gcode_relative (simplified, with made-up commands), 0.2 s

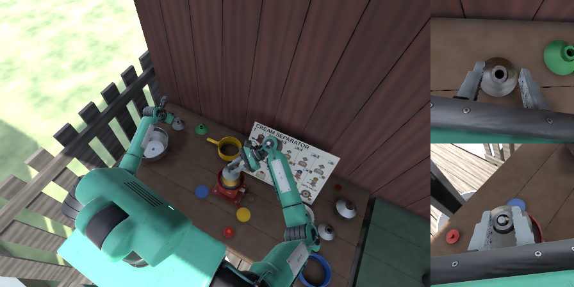R 506 3 248, -60 57 -57, 70 72 -2, 27. L 707 489 94, 63 -10 -77, -16 -99 0, 49. Base. Camera 66 -189 1227, 45 28 -85, 51 -86 -2

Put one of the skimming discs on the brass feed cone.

T1 G91 G1 X-0.3 Y-0.4 Z-24.3 A0.0 B0.0 C0.0 S1.0
T2 G91 G1 X2.9 Y-1.2 Z-13.0 A0.1 B-0.1 C0.0 S44.6
